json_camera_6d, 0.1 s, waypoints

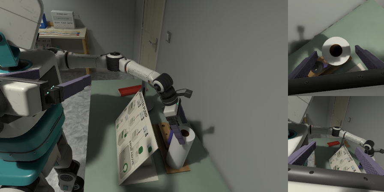R -207 -46 394, 15 -30 94, 99 12 -11, 128. L 179 159 735, 40 82 41, -28 54 -79, 122. Base. Camera 784, 9 -81 -58
{"right": {"position": [-0.207, -0.046, 0.394], "rotation": [0.080, -0.947, -0.312, 0.986, 0.121, -0.114], "gripper": 0.128}, "left": {"position": [0.179, 0.159, 0.735], "rotation": [0.870, -0.203, -0.450, -0.283, 0.543, -0.791], "gripper": 0.122}, "base": [0.000, 0.000, 0.000]}

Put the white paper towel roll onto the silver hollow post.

{"right": {"position": [-0.207, -0.045, 0.395], "rotation": [0.080, -0.947, -0.312, 0.986, 0.121, -0.114], "gripper": 0.128}, "left": {"position": [0.185, 0.178, 0.746], "rotation": [0.873, -0.204, -0.444, -0.277, 0.542, -0.793], "gripper": 0.122}, "base": [0.000, 0.000, 0.000]}
